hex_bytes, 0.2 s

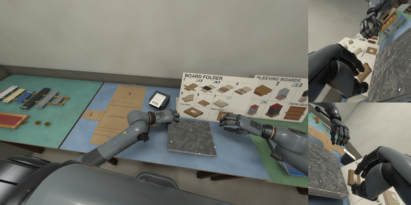R 373 497 252, -44 82 38, -69 -57 44, 22, tips 17 29 123, 25 66 124, 6 69 124, -14 67 121. L 103 512 290, 48 83 29, -84 53 -12, 24, tips 17 -27 123, 25 -66 125, 6 -68 125, -14 -67 121. Base. Head 12 50. Camera 1421, 0 77 64, 100 0 0

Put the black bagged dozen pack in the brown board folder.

9107169658CD8F07DACE980883F7F37FE7D67F88007F07FE8008008008C594F8447BE978739C4580080D80080080080080080F8018008008007FF8007FD800800
